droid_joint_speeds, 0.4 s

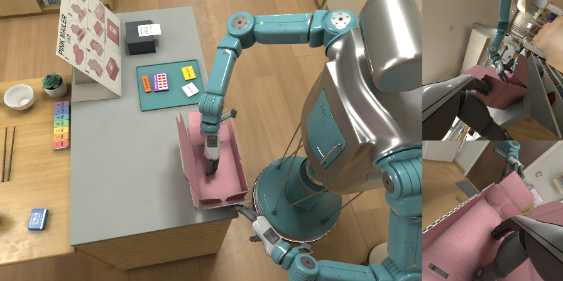R joints 82 29 -95 91 86 -41 -30, 497 -29 838, 13 -1 -99, 8 100 0, 80, tips 15 -1 124, 21 94 125, 4 94 125. L joints -4 44 2 117 101 -46 -72, 431 223 890, 45 -41 -79, -31 76 -57, 96, tips 15 12 123, 21 -105 124, 4 -107 126. Torso joints 286. Base. Camera 612 421 1907, -11 -44 -89, -98 18 4

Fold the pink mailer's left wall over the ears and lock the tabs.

[0.00, 0.00, 0.00, 0.00, 0.00, 0.00, 0.00, 0.20, 0.000, 0.000, 0.000, 0.000, 0.000, 0.000, 0.000, 0.000, 0.000, 0.12, 0.08, -0.12, 0.07, -0.20, 0.04, 0.15, 0.06, 0.000, -0.028, 0.003, -0.002, 0.031, 0.006, 0.000, 0.015, -0.003, 0.000, 0.000, 0.000, 0.000]
